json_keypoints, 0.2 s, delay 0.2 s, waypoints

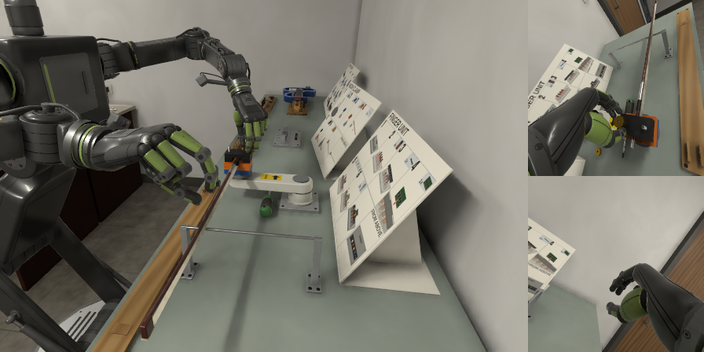R 539 -363 270, 72 -8 -69, 68 -9 72, 20, tips 15 29 124, 23 64 125, 7 65 125, -10 40 66, -22 39 59. L 513 101 171, 0 0 -100, -62 78 0, 26, tips 15 -26 124, 24 -67 125, 7 -68 126, -10 -39 64, -22 -39 57. Base. Camera 673 -736 470, -12 90 -42, 99 14 1
{"right": {"points": [452.8, -353.7, 352.9, 525.4, -361.7, 255.7, 552.9, -365.2, 284.7], "thumb": [14.9, 29.2, 123.8], "index": [23.4, 63.9, 125.1], "middle": [6.7, 64.8, 124.9], "ring": [-9.7, 40.3, 65.9], "little": [-21.7, 39.4, 59.3]}, "left": {"points": [512.8, 100.2, 290.7, 498.9, 118.7, 170.7, 527.7, 82.5, 170.7], "thumb": [15.1, -26.3, 124.2], "index": [24.2, -67.5, 125.5], "middle": [6.8, -67.7, 125.7], "ring": [-9.8, -39.3, 64.1], "little": [-21.7, -39.0, 57.5]}, "base": [0.0, 0.0, 0.000]}

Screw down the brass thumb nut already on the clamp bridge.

{"right": {"points": [453.9, -352.8, 353.9, 525.3, -360.6, 255.8, 553.1, -364.0, 284.5], "thumb": [15.1, 29.2, 123.7], "index": [23.4, 63.2, 125.1], "ring": [-9.8, 40.4, 65.0], "little": [-21.6, 39.4, 59.3]}, "left": {"points": [514.1, 100.0, 290.7, 490.9, 106.8, 170.9, 535.9, 93.2, 170.6], "thumb": [15.8, -26.9, 124.2], "index": [24.1, -67.3, 125.4], "middle": [6.8, -68.6, 125.7], "ring": [-9.8, -39.8, 65.5], "little": [-20.9, -39.0, 59.5]}, "base": [-0.1, -0.3, 0.000]}
